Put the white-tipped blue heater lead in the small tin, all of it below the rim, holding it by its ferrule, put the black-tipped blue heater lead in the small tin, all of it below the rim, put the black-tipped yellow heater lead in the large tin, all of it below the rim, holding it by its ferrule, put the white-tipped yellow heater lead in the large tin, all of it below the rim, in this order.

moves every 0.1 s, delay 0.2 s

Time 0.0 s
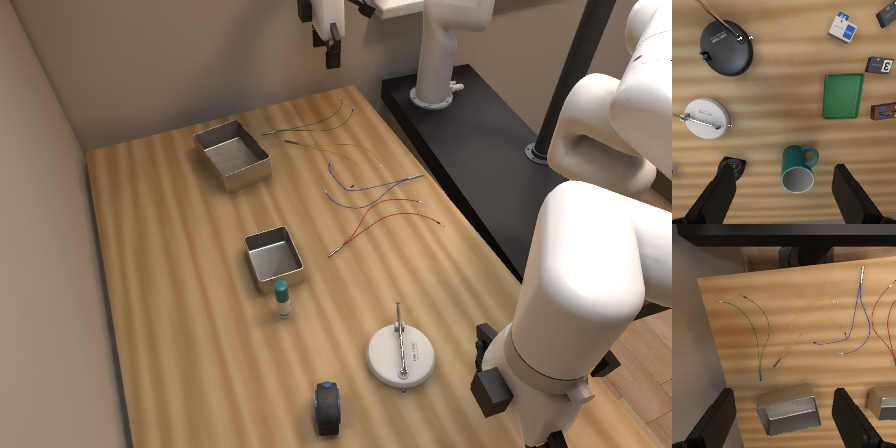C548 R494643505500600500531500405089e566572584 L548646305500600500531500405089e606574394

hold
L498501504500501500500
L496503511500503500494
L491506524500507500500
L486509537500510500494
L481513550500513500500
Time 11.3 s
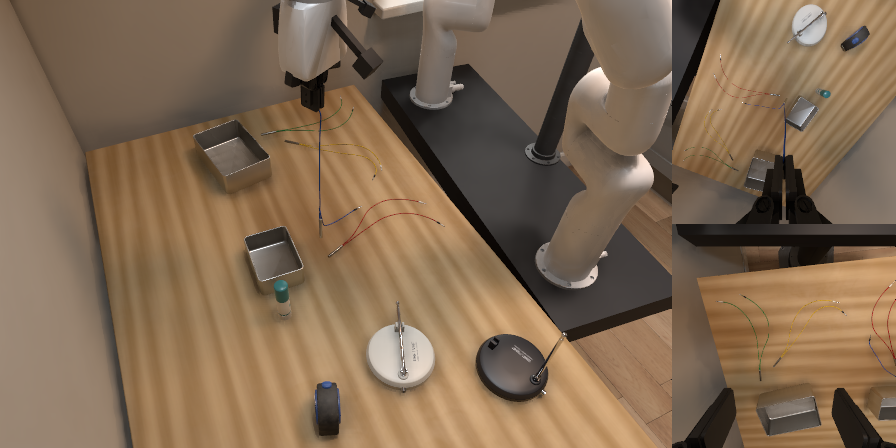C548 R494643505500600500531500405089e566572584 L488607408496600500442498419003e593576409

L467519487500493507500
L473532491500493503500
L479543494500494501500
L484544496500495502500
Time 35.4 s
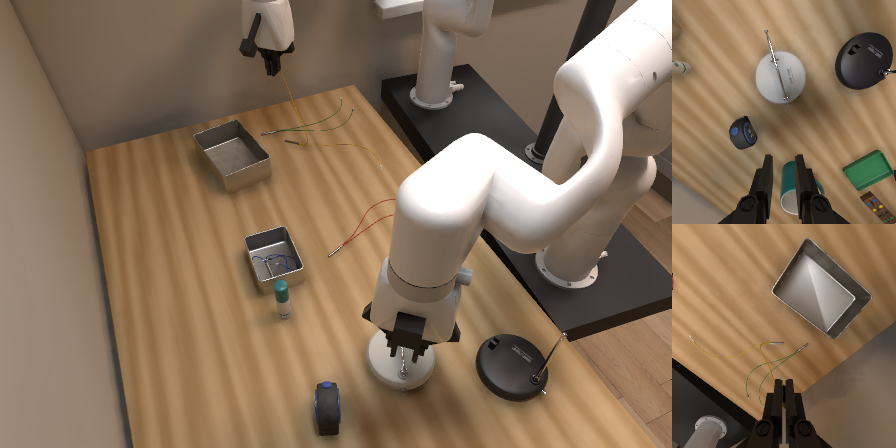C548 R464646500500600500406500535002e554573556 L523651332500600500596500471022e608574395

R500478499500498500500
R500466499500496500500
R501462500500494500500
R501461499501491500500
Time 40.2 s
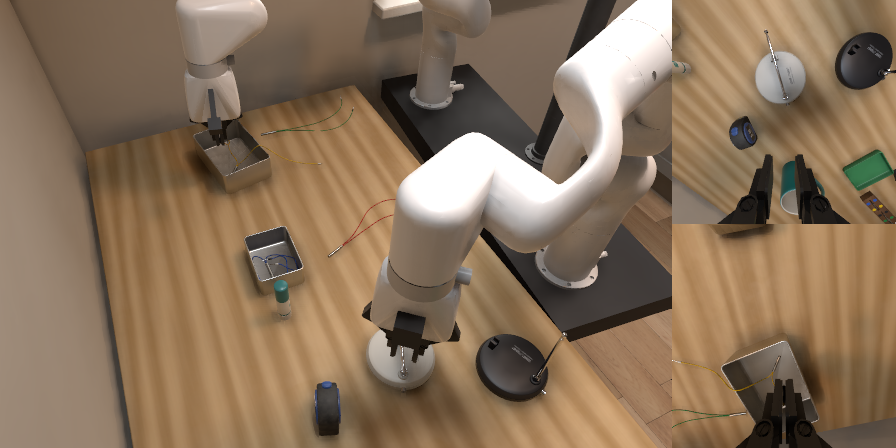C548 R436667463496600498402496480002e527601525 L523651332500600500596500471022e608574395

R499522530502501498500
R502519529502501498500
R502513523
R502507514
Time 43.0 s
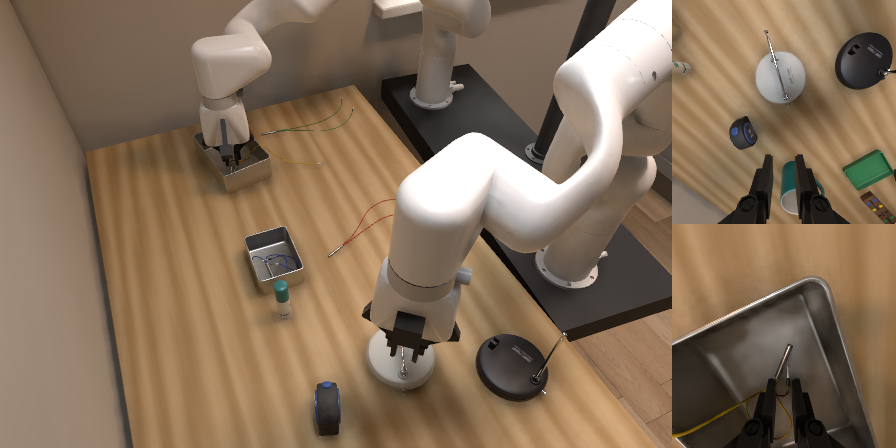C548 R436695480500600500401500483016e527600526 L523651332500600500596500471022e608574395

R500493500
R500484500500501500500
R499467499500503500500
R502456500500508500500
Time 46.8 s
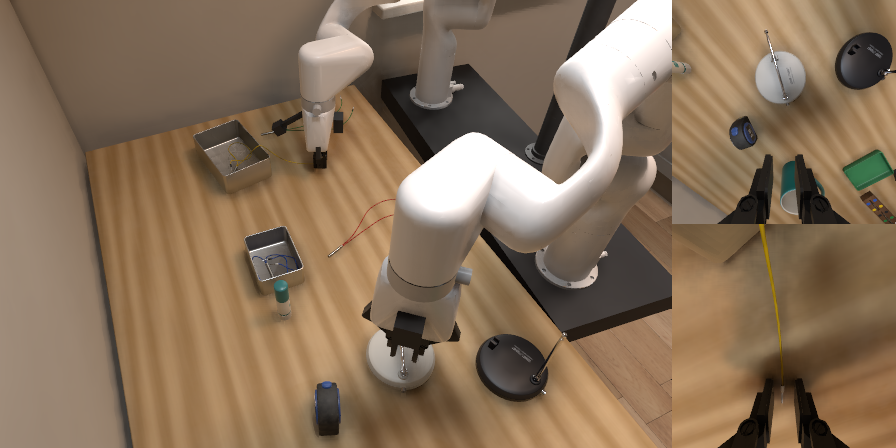C548 R489699483500600500503500600021e557579537 L523651332500600500596500471022e608574395

R500501501500500500488
hold
hold
hold
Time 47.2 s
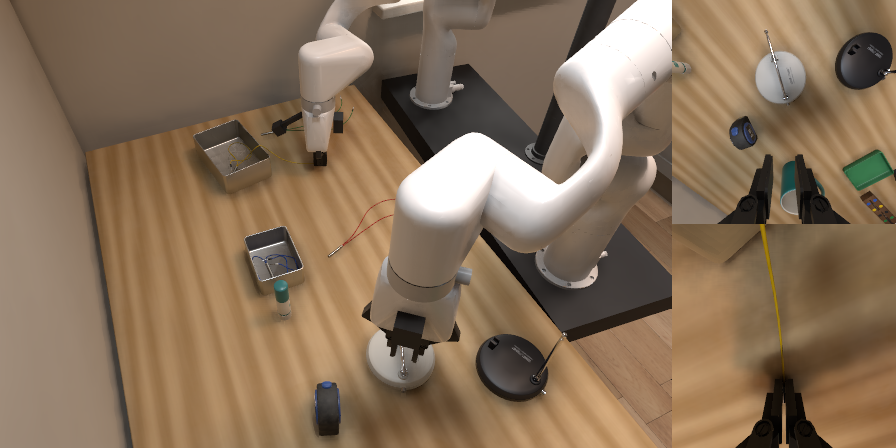C548 R489699483500600500503500600003e557579537 L523651332500600500596500471022e608574395

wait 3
R500493500
R500483500
R497469498500502500500
R495462498500505500500
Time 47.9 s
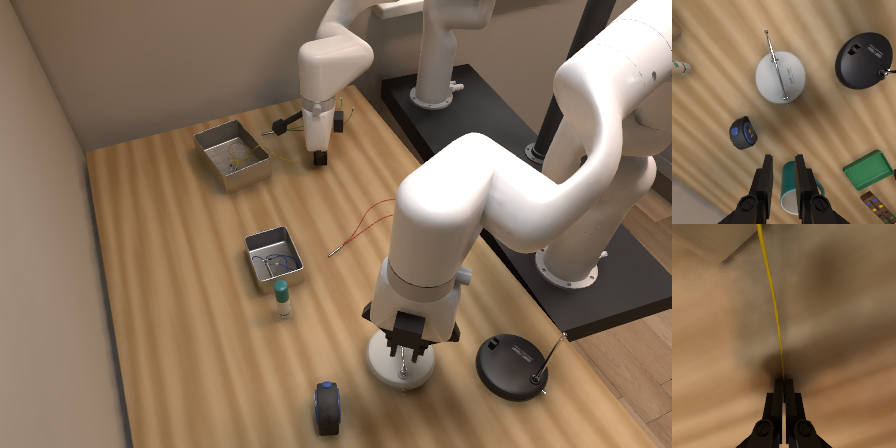C548 R489698483500600500503500600003e558578537 L523651332500600500596500471022e608574395

R489458496500509500500
R484458494500511500500
R477458491501513499500e500501496
R471457489501515499500e498505487
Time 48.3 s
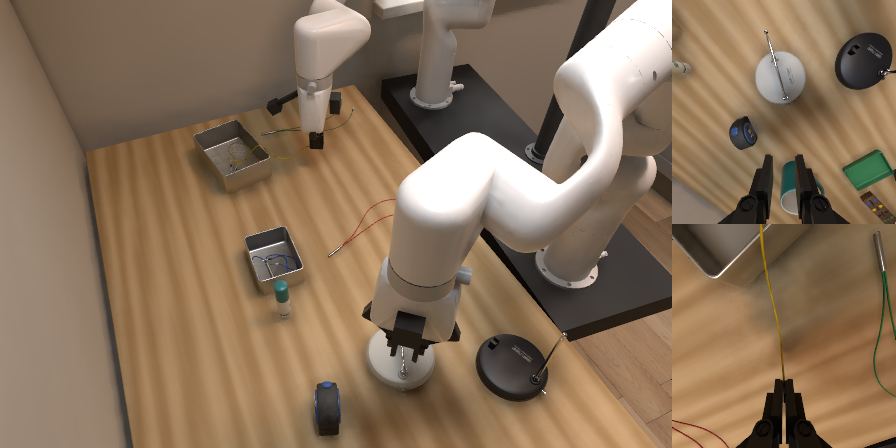C548 R487683482499600499511501599002e559575545 L523651332500600500596500471022e608574395

R464455487500517500500e495508480
R459454487500518500500
R454456489500519500500
R452460490500519499500
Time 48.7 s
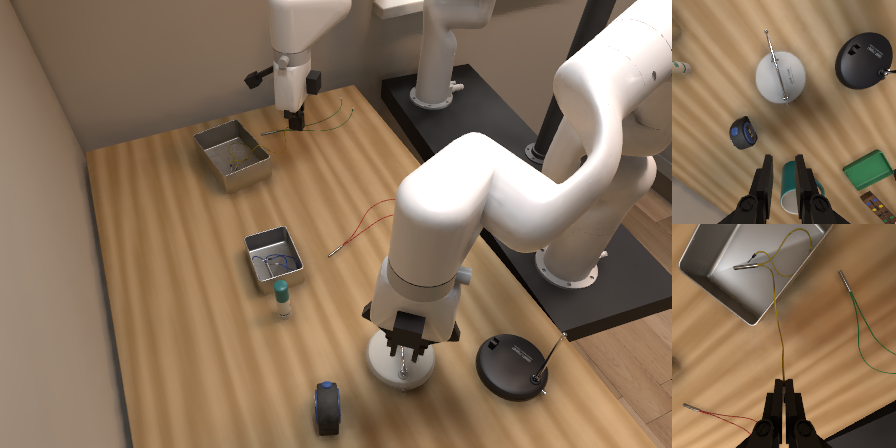C548 R475666478499600500531500595003e558577542 L523651332500600500596500471022e608574395

R448465492500519500500
R446470496500518500500
R447476501499516501500
R449481504498514502500
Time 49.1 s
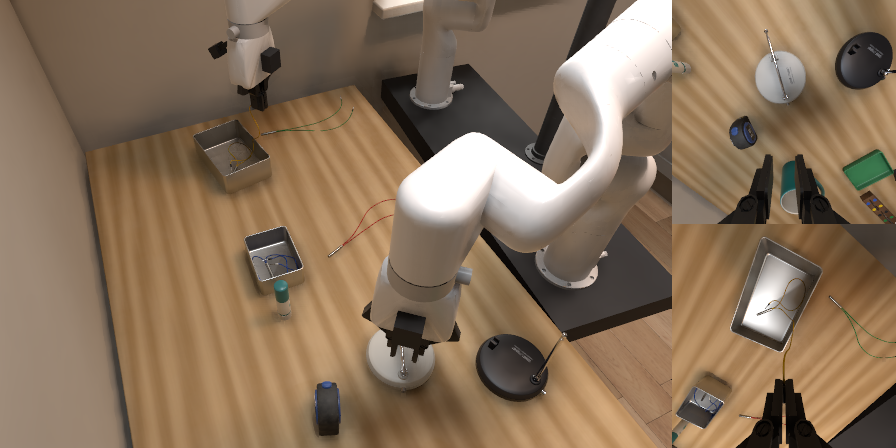C548 R456651475500600500555500584003e549584531 L523651332500600500596500471022e608574395

R456489507497512503500
R466500508497510503500
R482522507499509501500
R493542507501509498500
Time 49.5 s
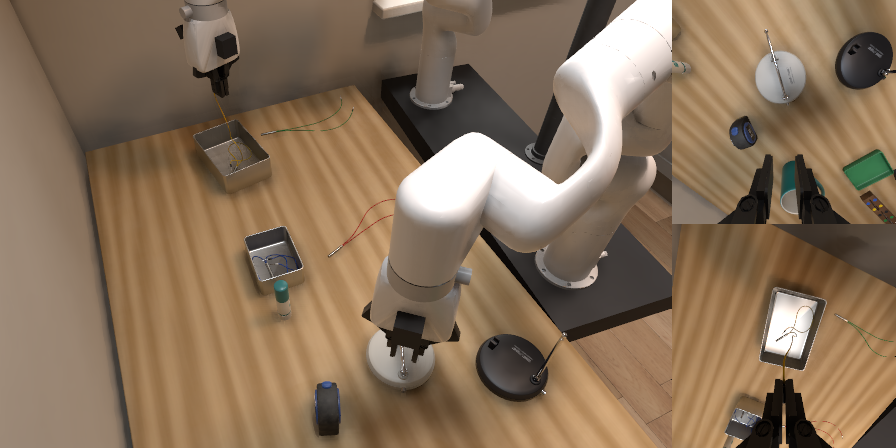C548 R437645477497600498569503572003e534595526 L523651332500600500596500471022e608574395

R503556506502508497500
R506555504502508498500e509504489
R507546502501507500500e511502489
R506540502500506500500e508503491
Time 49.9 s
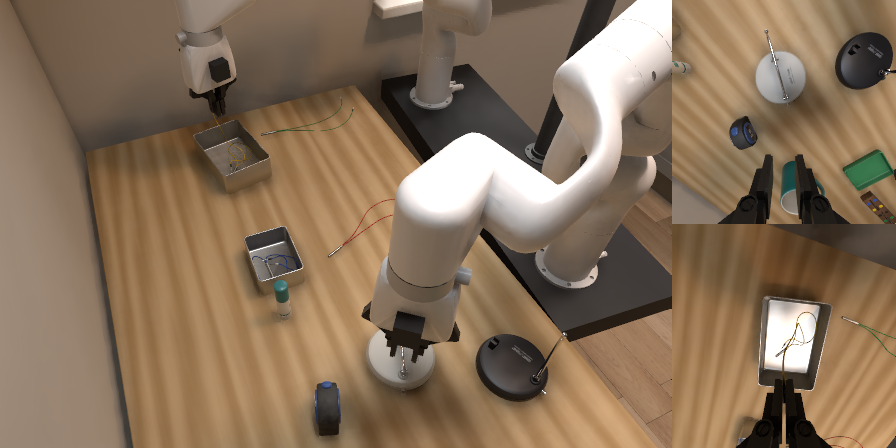C548 R435661479500600500577500564003e532598524 L523652332500600500596500471022e608574395

R503531503500504500500
R501522502
R501512500500501500500
hold
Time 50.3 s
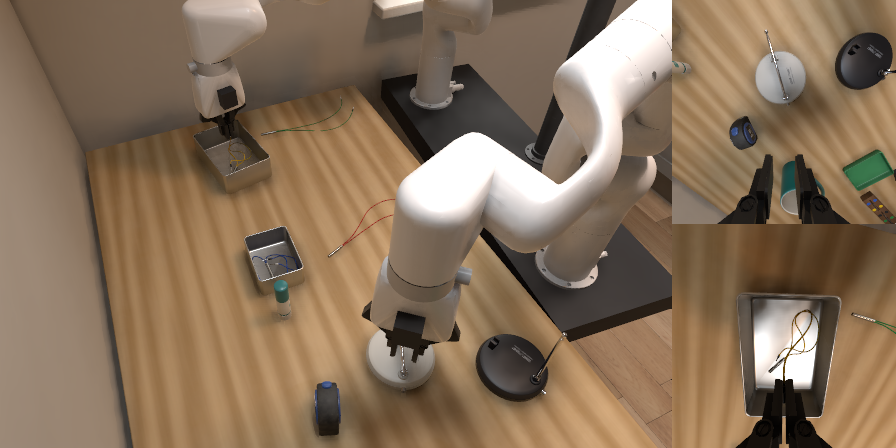C548 R437676480500600500581500558003e535599521 L523651332500600500596500471022e608574395

hold
hold
hold
hold
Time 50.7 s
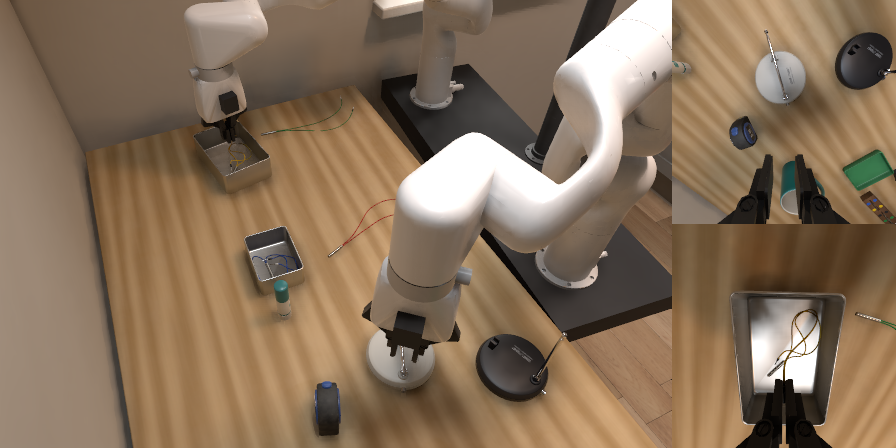C548 R437678480500600500582500558003e535600520 L523651332500600500596500471022e608574395

hold
R500505498
R500512496
R500522494
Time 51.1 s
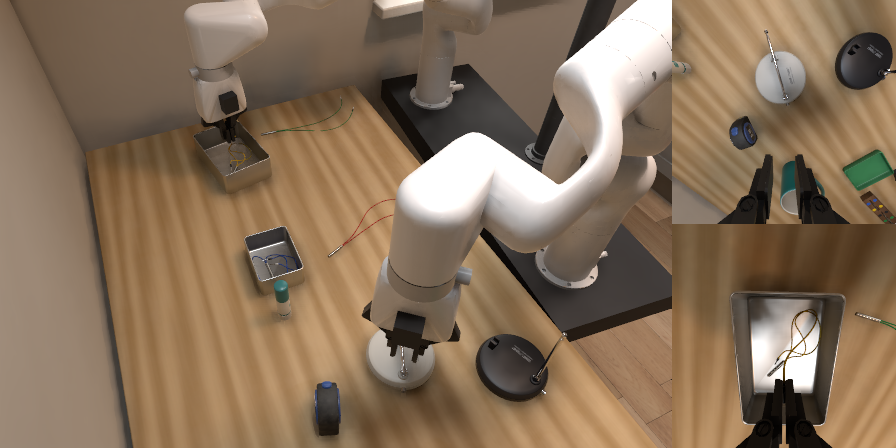C548 R437678480500600500582500558003e535600520 L523651332500600500596500471022e608574395

R500527494
R500530495
R500529497500500501500
R500523499
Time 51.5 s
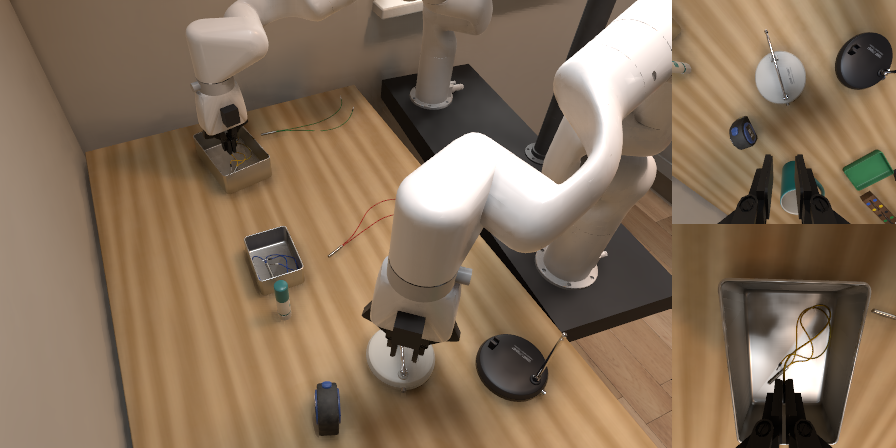C548 R437686478501600500582499558003e534603519 L523651332500600500596500471022e608574395

R500516499
R500509499
hold
hold
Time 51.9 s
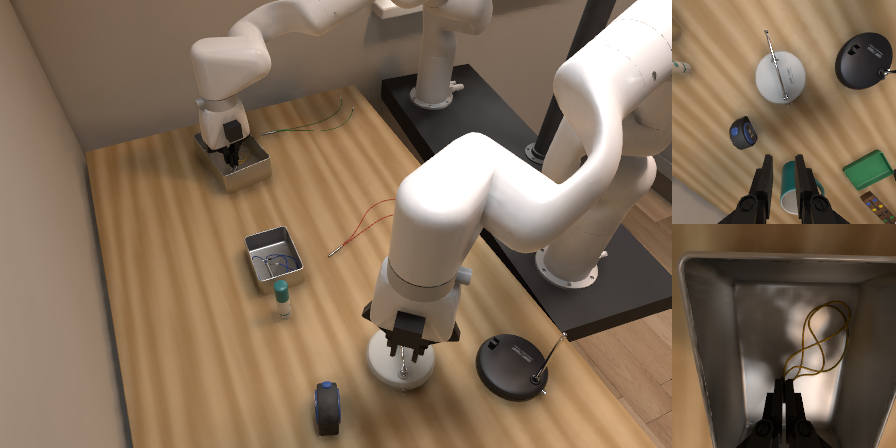C548 R437694477500600500582500558003e533606517 L523651332500600500596500471022e608574395

hold
hold
R500500500500500500510
hold
